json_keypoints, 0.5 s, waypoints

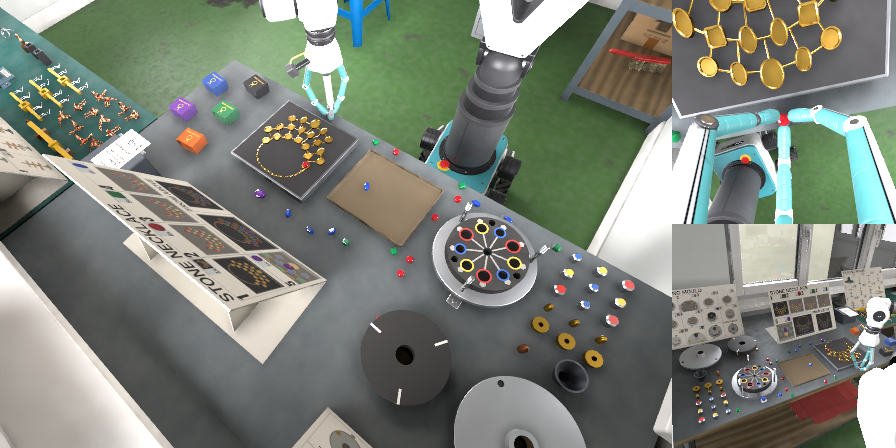R 359 -327 18, 0 1 -100, -77 -64 0, 11, tips 0 -12 199, 10 6 200, -10 6 200. Base. Camera 898 60 668, -37 -29 -88, -51 86 -7
{"arm": {"points": [359.7, -328.0, 137.8, 371.2, -317.3, 17.8, 347.3, -337.4, 17.8], "thumb": [0.0, -12.3, 199.5], "index": [10.3, 5.9, 199.9], "middle": [-10.1, 6.1, 199.8]}, "base": [0.0, 0.0, 0.000]}

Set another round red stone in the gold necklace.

{"arm": {"points": [362.7, -327.2, 149.7, 369.9, -320.1, 29.7, 354.6, -333.0, 29.7], "thumb": [0.0, -8.1, 198.4], "index": [5.0, 2.9, 198.4], "middle": [-5.1, 2.2, 197.6]}, "base": [0.0, 0.2, 0.000]}
